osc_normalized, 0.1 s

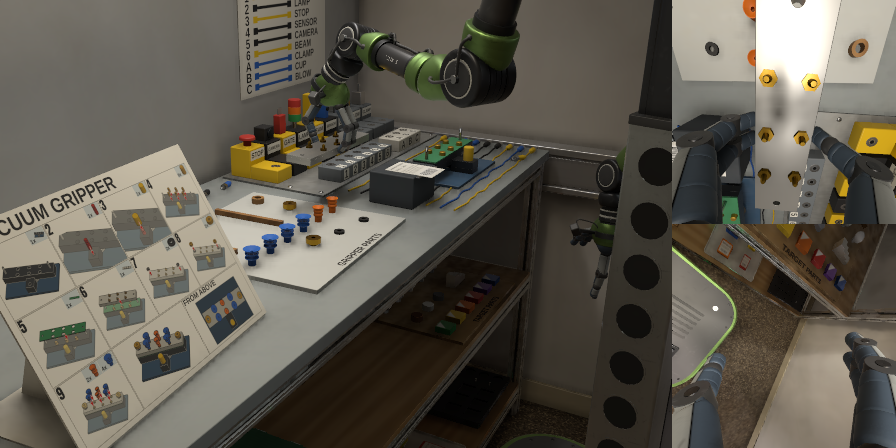R 147 -235 720, 44 -24 -87, 64 -59 49, 126, tips 0 -75 146, 12 74 147, -12 74 147. L 590 159 998, 0 0 -100, 97 23 0, 53, tips 0 36 145, 12 -35 146, -12 -35 147. Base. Camera -601 1352 1440, 66 -67 -35, -71 -70 1

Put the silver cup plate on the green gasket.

[0.002, -0.003, -0.002, 0.000, 0.000, 0.000, -1.00, 0.000, 0.000, 0.000, 0.000, 0.000, 0.000, 0.000, 0.000, 0.000, 0.002, -0.004, -0.001, 0.000, 0.000, 0.000, 0.39, 0.000, 0.000, 0.000, 0.000, 0.000, 0.000, 0.000, 0.000, 0.000, 0.046, -0.177, 0.001]
